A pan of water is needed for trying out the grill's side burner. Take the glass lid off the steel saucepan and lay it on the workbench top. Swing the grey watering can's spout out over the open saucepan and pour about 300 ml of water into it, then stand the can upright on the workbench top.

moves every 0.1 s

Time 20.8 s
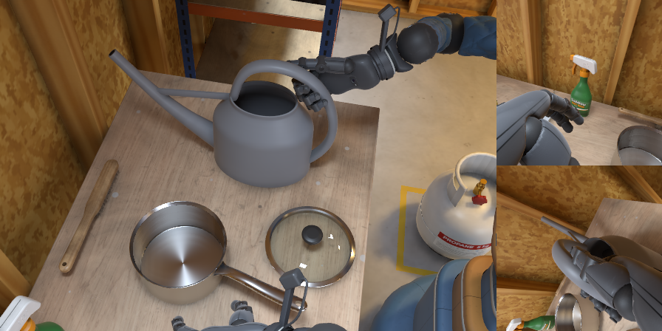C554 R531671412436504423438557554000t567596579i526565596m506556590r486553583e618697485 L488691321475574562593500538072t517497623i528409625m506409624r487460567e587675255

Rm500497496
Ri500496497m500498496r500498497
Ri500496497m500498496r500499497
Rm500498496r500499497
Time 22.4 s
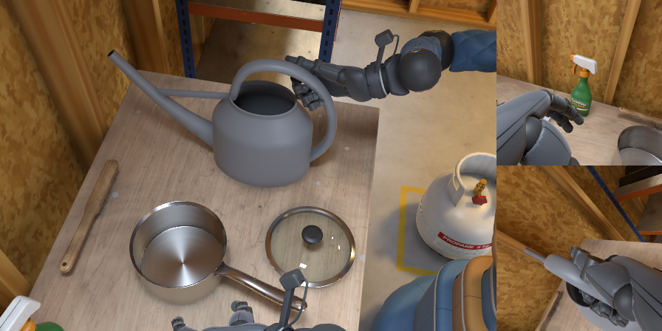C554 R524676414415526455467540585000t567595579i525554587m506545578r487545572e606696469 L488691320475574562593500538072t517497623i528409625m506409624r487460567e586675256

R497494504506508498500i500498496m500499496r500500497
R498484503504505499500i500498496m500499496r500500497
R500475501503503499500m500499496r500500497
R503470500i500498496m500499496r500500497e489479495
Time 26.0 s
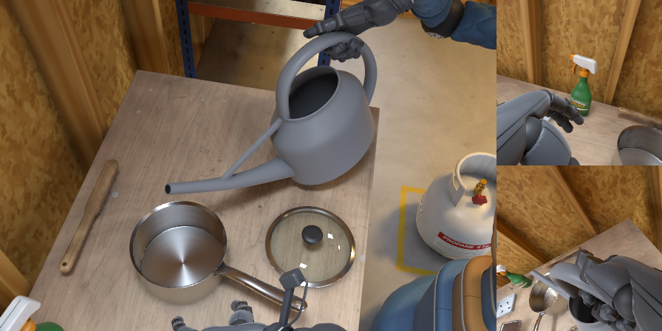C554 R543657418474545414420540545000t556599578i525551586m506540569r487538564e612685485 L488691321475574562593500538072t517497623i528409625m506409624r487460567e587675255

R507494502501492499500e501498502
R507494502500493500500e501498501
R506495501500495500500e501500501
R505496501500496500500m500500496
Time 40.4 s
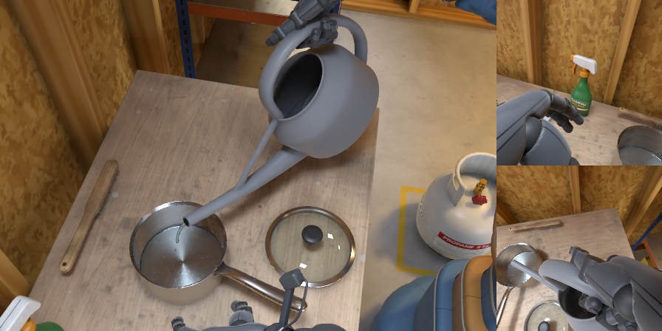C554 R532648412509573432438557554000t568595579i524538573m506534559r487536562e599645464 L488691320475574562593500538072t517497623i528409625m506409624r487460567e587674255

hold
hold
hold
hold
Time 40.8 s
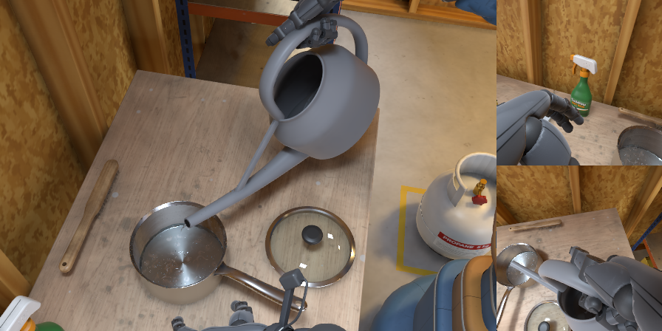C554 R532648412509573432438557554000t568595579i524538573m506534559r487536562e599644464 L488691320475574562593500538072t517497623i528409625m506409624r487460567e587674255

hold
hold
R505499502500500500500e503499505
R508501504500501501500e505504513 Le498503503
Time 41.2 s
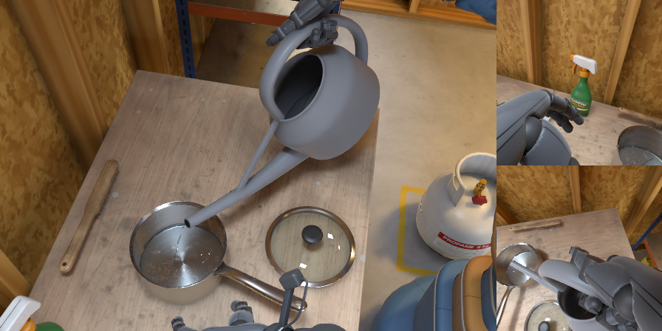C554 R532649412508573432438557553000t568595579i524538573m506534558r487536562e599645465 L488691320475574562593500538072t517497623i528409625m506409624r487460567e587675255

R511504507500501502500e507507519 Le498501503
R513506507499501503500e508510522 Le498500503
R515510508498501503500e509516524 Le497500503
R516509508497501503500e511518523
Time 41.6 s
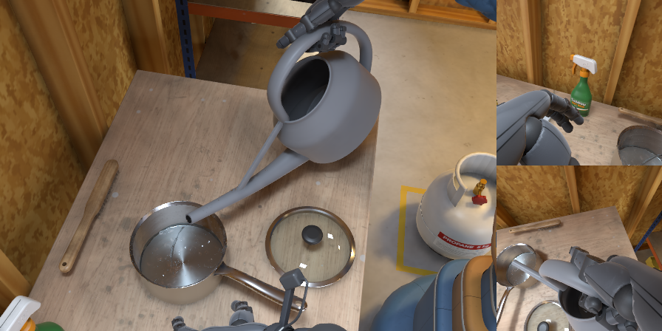C554 R537653414503571429436556553000t568595579i524538573m506534559r487536562e603650475 L488691321475574562593500538072t517497623i528409625m506409624r487460567e587675255

R515506508497501504500e512517522
R513503508497501505500r500501496e511516519
R511502508497500505500e511515517
R511501507496500505500e511514516
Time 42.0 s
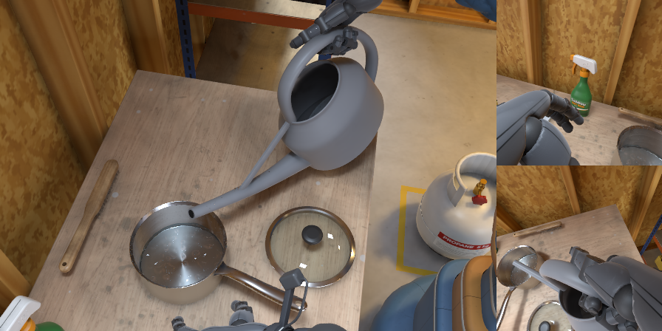C554 R542657417497566425432554550000t567595579i524538573m506534559r487536562e608657484 L488691321475574562593500538072t517497623i528409625m506409624r487460567e587675255

R511502506496500505500e512514516
R510503506496500505500e512514515
R509502505496500505500e510516511
R509502505497501505500e509517509
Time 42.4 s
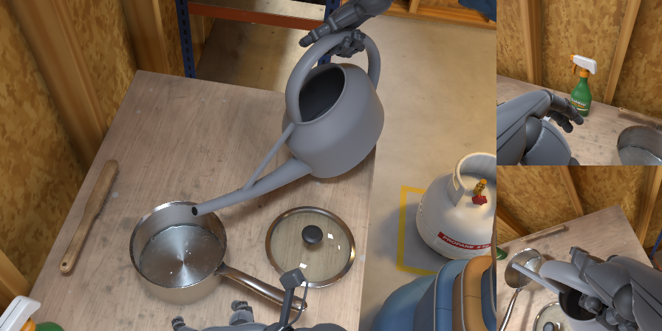C554 R545659419492560420429553546000t567595579i524538573m506534559r487535561e613663490 L488691321475574562593500538072t517497623i528409625m506409624r487460567e587674255

R507500504497501504500r500501496e507513507
R505499503498500503500e505508505
Re503504503
R503496501
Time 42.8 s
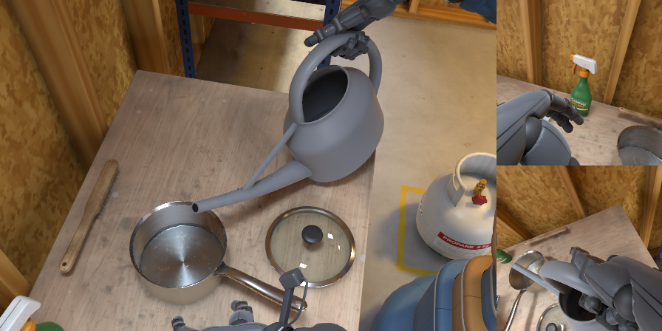C554 R547660420490557418427551545000t567595579i524538573m506534558r487535561e615667492 L488691321475574562593500538072t517497623i528409625m506409624r487460567e587674255

R502496501500500501500
hold
hold
hold
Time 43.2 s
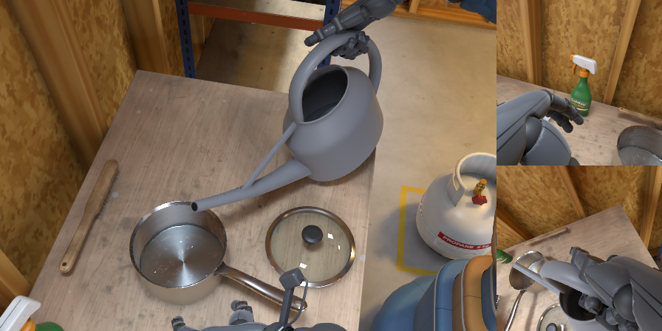C554 R547660420489557418427551545000t567595579i524538573m506534558r487535561e615667492 L488691321475574562593500538072t517497623i528409625m506409624r487460567e587674255

hold
hold
hold
hold
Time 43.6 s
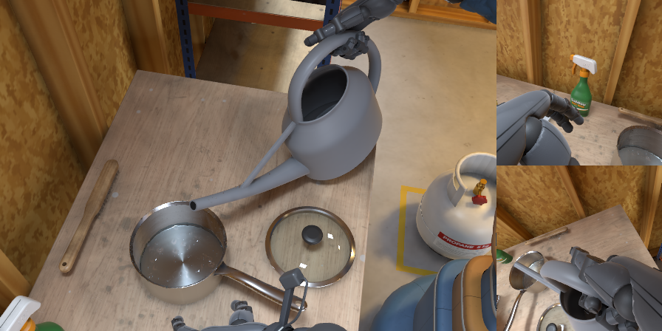C554 R547660420489557418427551545000t567595579i524538573m506534559r487535561e615667492 L488691321475574562593500538072t517497623i528409625m506409624r487460567e587674255

hold
hold
hold
R502497501
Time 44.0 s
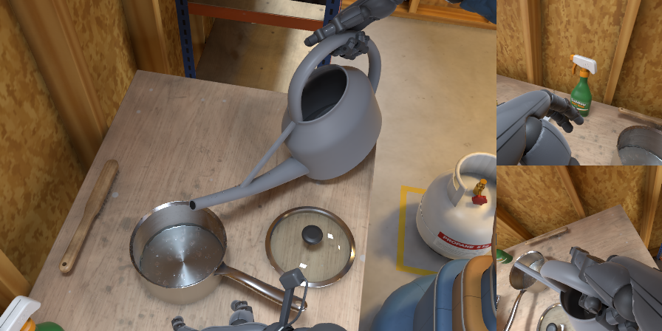C554 R547660420489557418427551545000t567595579i524538573m506534559r487535561e615667492 L488691321475574562593500538072t517497623i528409625m506409624r487460567e587674255

hold
hold
hold
hold
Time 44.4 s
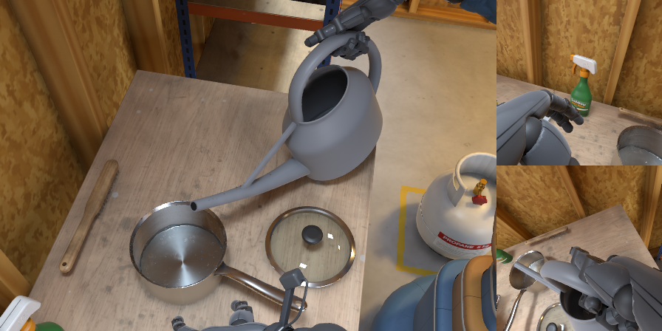C554 R547660420490557418427551545000t567595579i524538573m506534559r487535561e615667492 L488691321475574562593500538072t517497623i528409625m506409624r487460567e587674255

R502496501
hold
hold
hold
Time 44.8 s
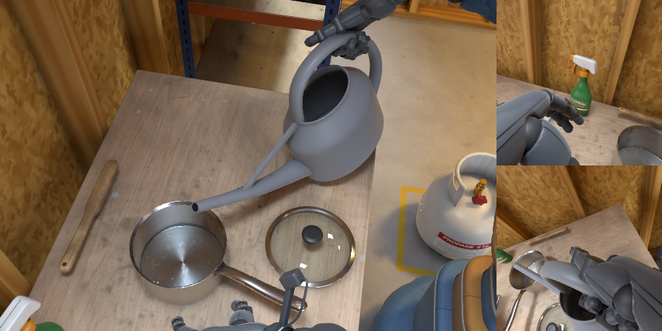C554 R547660420490557418427551545000t567595579i524538573m506534559r487535561e615667492 L488691321475574562593500538072t517497623i528409625m506409624r487460567e587674255

hold
hold
hold
hold
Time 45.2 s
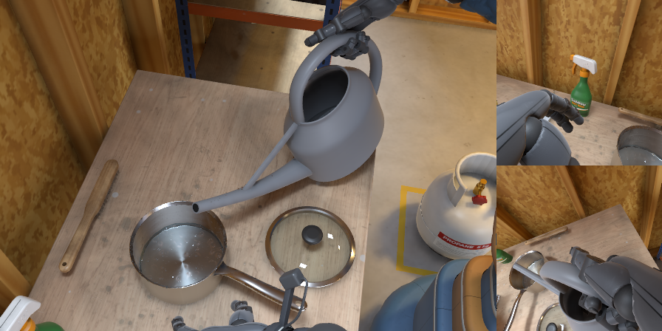C554 R547660420490557418427551545000t567595579i524538573m506534558r487535561e615667492 L488691321475574562593500538072t517497623i528409625m506409624r487460567e587674255

hold
hold
hold
hold
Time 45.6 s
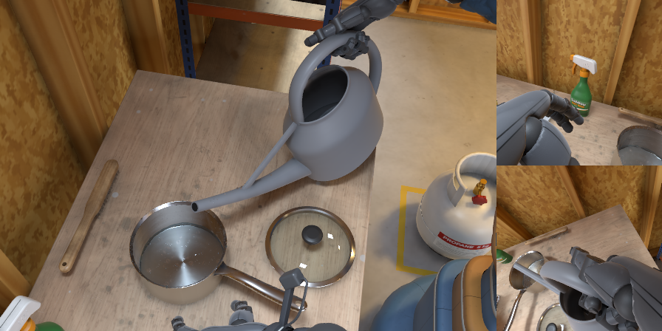C554 R547660420490557418427551545000t567595579i524538573m506534558r487535561e615667492 L488691321475574562593500538072t517497623i528409625m506409624r487460567e587674255

hold
hold
hold
hold
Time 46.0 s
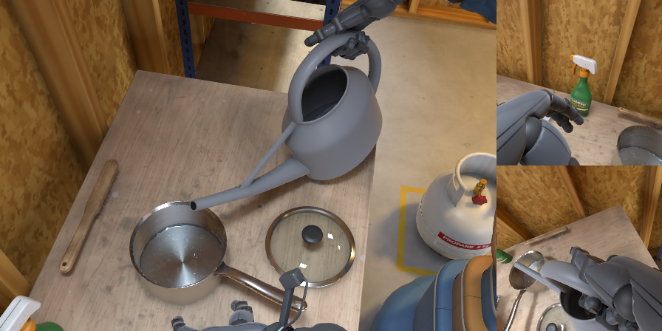C554 R547660420489557418427551545000t567595579i524538573m506534559r487535561e615667492 L488691321475574562593500538072t517497623i528409625m506409624r487460567e587674255

hold
hold
hold
hold
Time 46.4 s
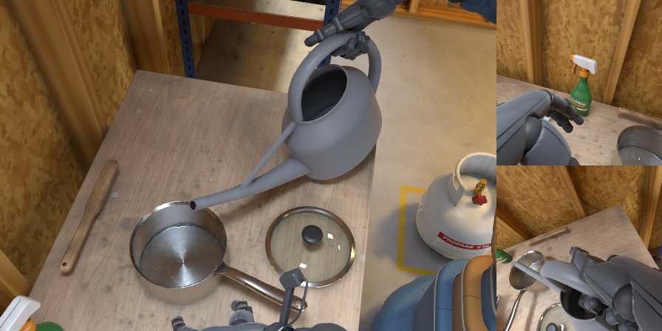C554 R547660420489557418427551545000t567595579i524538573m506534559r487535561e615667492 L488691321475574562593500538072t517497623i528409625m506409624r487460567e587674255

hold
hold
hold
hold
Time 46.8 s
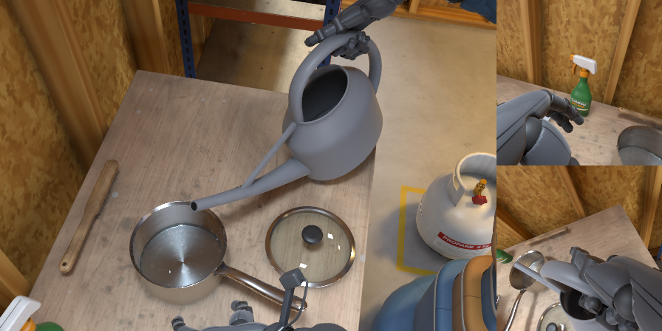C554 R547660420490557418427551545000t567595579i524538573m506534559r487535561e615667492 L488691321475574562593500538072t517497623i528409625m506409624r487460567e587674255

hold
hold
hold
hold
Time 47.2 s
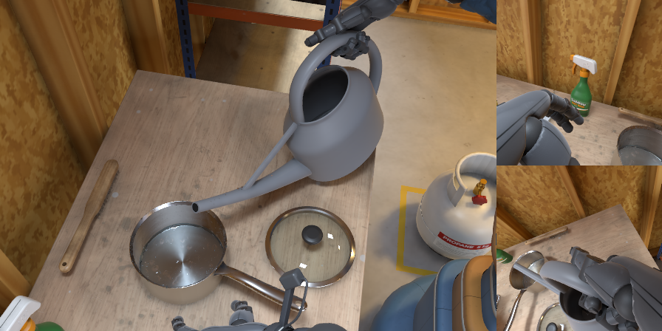C554 R547660420490557418427551545000t567595579i524538573m506534558r487535561e615667492 L488691321475574562593500538072t517497623i528409625m506409624r487460567e587674255

hold
hold
hold
hold
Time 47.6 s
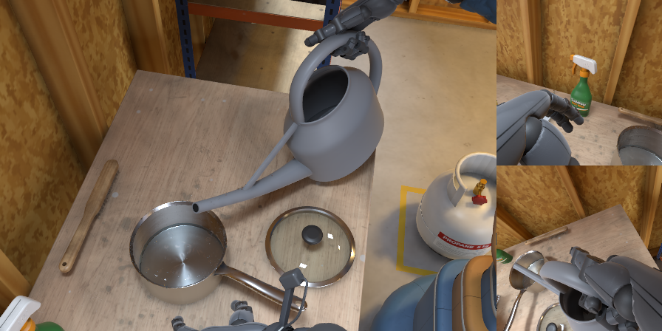C554 R547660420490557418427551545000t567595579i524538573m506534558r487535561e615667492 L488691321475574562593500538072t517497623i528409625m506409624r487460567e587674255

hold
hold
hold
hold
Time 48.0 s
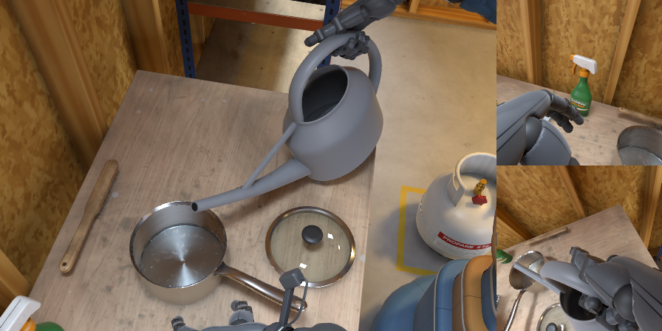C554 R547660420490557418427551545000t567595579i524538573m506534558r487535561e615667492 L488691321475574562593500538072t517497623i528409625m506409624r487460567e587674255

hold
hold
hold
hold
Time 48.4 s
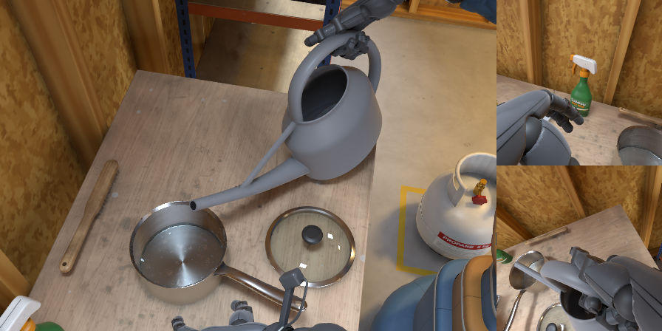C554 R547660420489557418427551545000t567595579i524538573m506534559r487535561e615667492 L488691321475574562593500538072t517497623i528409625m506409624r487460567e587674255

hold
hold
hold
hold
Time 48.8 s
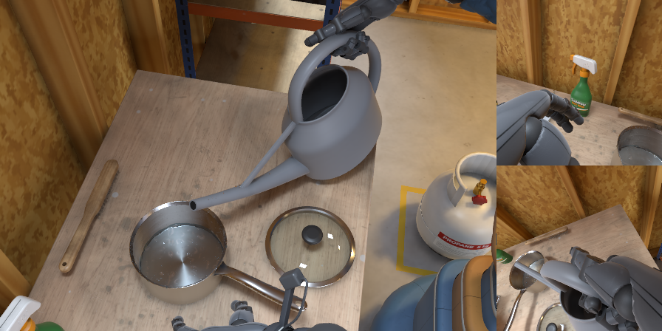C554 R547660420489557418427551545000t567595579i524538573m506534559r487535561e615667492 L488691321475574562593500538072t517497623i528409625m506409624r487460567e587674255

hold
hold
hold
hold
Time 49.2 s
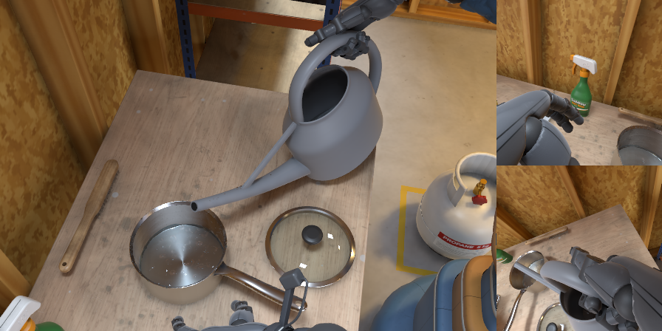C554 R547660420490557418427551545000t567595579i524538573m506534559r487535561e615667492 L488691321475574562593500538072t517497623i528409625m506409624r487460567e587674255

hold
hold
hold
hold
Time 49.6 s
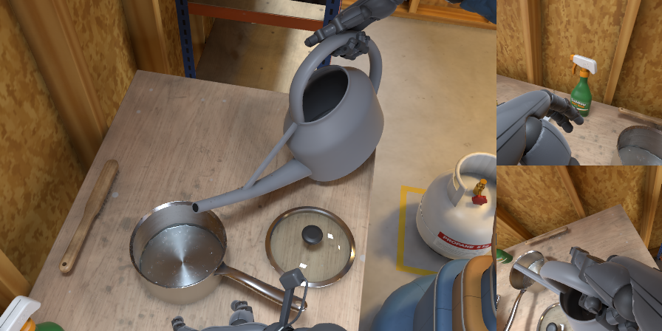C554 R547660420490557418427551545000t567595579i524538573m506534558r487535561e615667492 L488691321475574562593500538072t517497623i528409625m506409624r487460567e587674255

hold
hold
hold
hold
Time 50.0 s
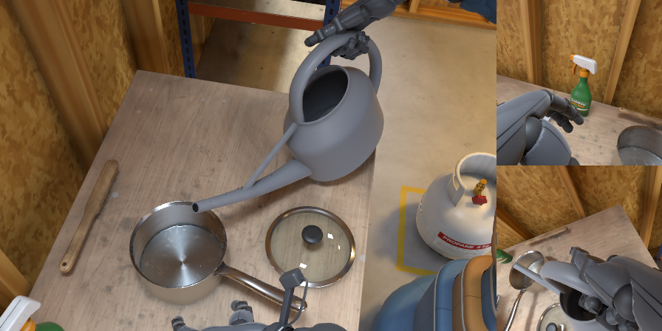C554 R547660420490557418427551545000t567595579i524538573m506534558r487535561e615667492 L488691321475574562593500538072t517497623i528409625m506409624r487460567e587674255

hold
hold
hold
R500495500
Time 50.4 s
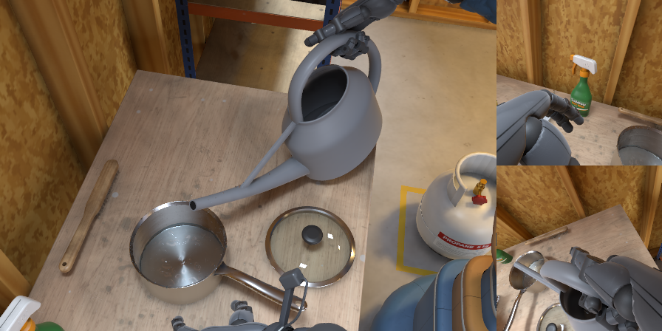C554 R547660420489557418427551545000t567595579i524538573m506534558r487535561e615667492 L488691321475574562593500538072t517497623i528409625m506409624r487460567e587674255

R498494500501500500500
R495492499503500499500
R493492498504500498500
R493491497504500497500
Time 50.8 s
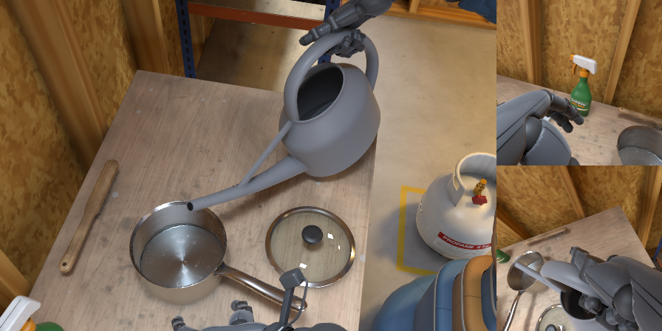C554 R544659419491559420428552547000t567595579i524538573m506534559r487535561e612664489 L488691321475574562593500538072t517497623i528409625m506409624r487460567e587674255

R493491497504500496500
R493491497504500496500
R494492497504499497500
R494492497505499497500
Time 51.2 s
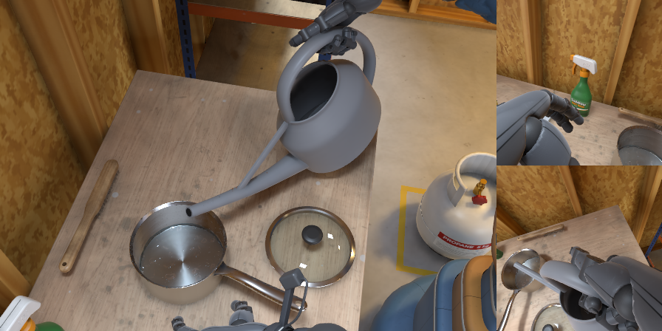C554 R541657418495563423431554549000t567595579i524538573m506534558r487535561e608659484 L488691321475574562593500538072t517497623i528409625m506409624r487460567e587674255

R495492497505500496500
R495492496504500496500
R494491496504499496500
R493489496505499496500
